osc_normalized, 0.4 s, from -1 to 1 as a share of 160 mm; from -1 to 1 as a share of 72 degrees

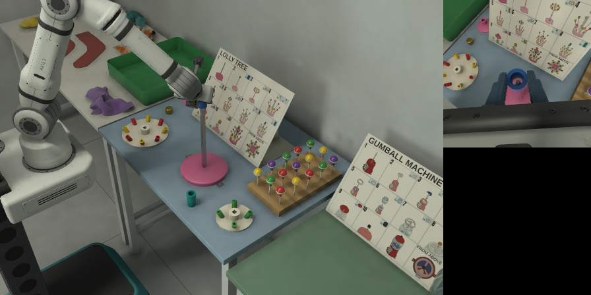R 516 -204 312, 57 42 -71, 59 -81 0, 30. Base. Camera -246 -1272 1191, 48 61 -64, 78 -62 0

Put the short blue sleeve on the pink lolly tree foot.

[-0.004, -0.002, -0.259, 0.000, 0.000, 0.000, 0.61, 0.000, 0.000, 0.000]
